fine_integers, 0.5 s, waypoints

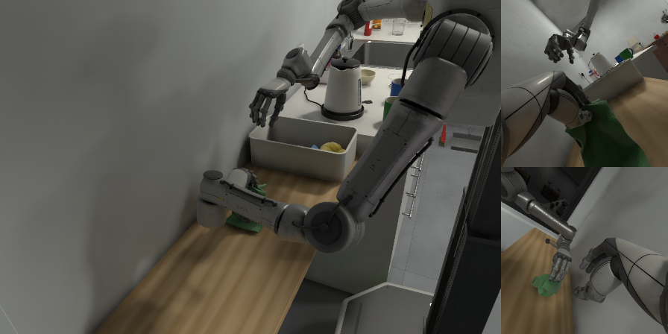R 543 -13 276, 14 40 -90, 31 85 43, 39, tips 14 23 134, 25 78 136, 6 79 135, -11 79 131. L 550 125 111, 0 -67 -74, 1 74 -67, 6, tips 17 -40 134, 26 -62 135, 6 -63 135, -11 -57 132. Camera 139 1014 818, 35 -77 -54, -92 -38 -6
54316,-1311,27561,5171,29493,6612,3935,1403,2304,13428,2469,7832,13573,630,7885,13529,-1129,7916,13112,54993,12539,11075,66,29267,-11286,634,1679,-3979,13391,2555,-6194,13532,634,-6271,13527,-1132,-5745,13198

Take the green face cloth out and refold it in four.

54312,-1339,27546,5169,29495,6617,3902,1415,2299,13429,2472,7787,13518,635,7938,13546,-1134,7957,13109,53119,9570,6565,-9,30447,-8023,0,1886,-5925,12650,2337,-4984,13065,570,-5682,13310,-1127,-5653,13167
